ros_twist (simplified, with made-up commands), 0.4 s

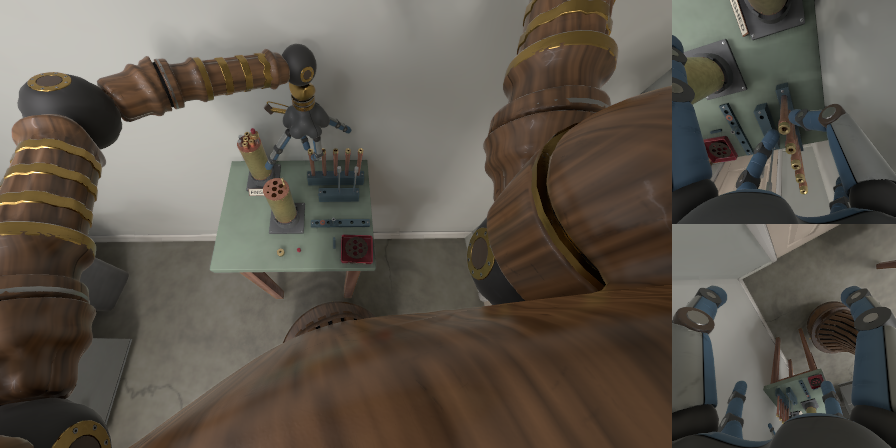R 108 -751 427, 0 0 -100, 0 100 0, 195, tips 0 -110 179, 109 0 179, 0 109 179, -109 0 179. L 656 -161 180, 0 0 -100, 99 16 0, 27, tips 0 23 179, 146 0 157, 0 -23 179, -145 0 158. Base. Camera 94 -27 829, 39 -16 -91, -37 -93 0

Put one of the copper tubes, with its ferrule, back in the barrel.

right_twist: {linear: {x: 0.000, y: 0.000, z: 0.000}, angular: {x: 0.00, y: 0.00, z: 0.00}}
right_gripper: {position: 0.195}
right_thumb: {thumb_x: 0.000, thumb_y: 0.000, thumb_z: 0.000}
right_index: {index_x: 0.000, index_y: 0.000, index_z: 0.000}
right_middle: {middle_x: 0.000, middle_y: 0.000, middle_z: 0.000}
right_ring: {ring_x: 0.000, ring_y: 0.000, ring_z: 0.000}
left_twist: {linear: {x: -0.001, y: 0.000, z: 0.000}, angular: {x: 0.00, y: 0.00, z: 0.00}}
left_gripper: {position: 0.016}
left_thumb: {thumb_x: 0.000, thumb_y: -0.015, thumb_z: 0.002}
left_index: {index_x: 0.000, index_y: 0.000, index_z: 0.000}
left_middle: {middle_x: 0.000, middle_y: 0.015, middle_z: 0.000}
left_ring: {ring_x: 0.000, ring_y: 0.000, ring_z: 0.000}
cmd_vel: {linear: {x: 0.000, y: 0.000}, angular: {z: 0.000}}
